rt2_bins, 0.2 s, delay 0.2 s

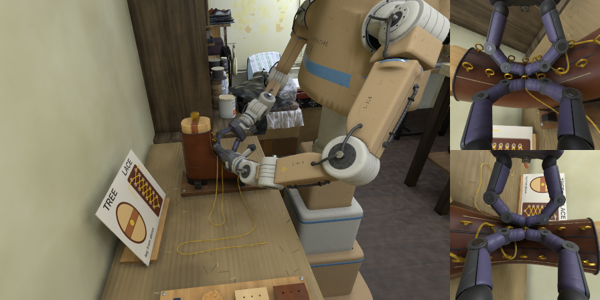R 429 17 154, 70 61 -38, 48 1 88, 0, tips 0 -8 130, 0 7 131. L 433 25 153, 41 -89 -19, -49 -3 -87, 0, tips 0 8 131, 0 -6 132. Base. Camera 447 828 642, -4 -86 -51, -100 8 -5

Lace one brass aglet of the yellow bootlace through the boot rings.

0 128 128 128 128 128 128 255 128 128 128 128 128 128 128 128 128 128 128 128 224 128 129 128 128 126 128 128 128 128
